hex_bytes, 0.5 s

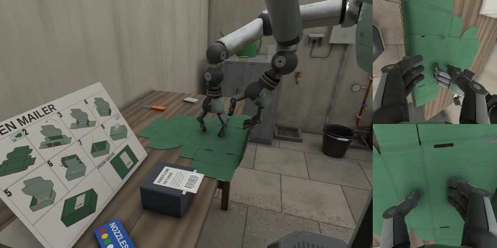R 106 440 873, 1 100 0, 93 -1 -35, 55, tips 0 -37 145, 23 36 146, 0 36 147, -23 35 146. L 186 334 754, -47 86 18, -81 -50 30, 47, tips 0 35 145, 23 -33 147, 0 -30 146, -23 -30 146. Base. Camera 460, -1 43 90, 100 1 0

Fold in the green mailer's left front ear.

7FC8017FF8008008008ED80080080080080080080080080080080080080C8047DC8008008009CA8008008008008008008007ED7FF8007EC7FF800800800
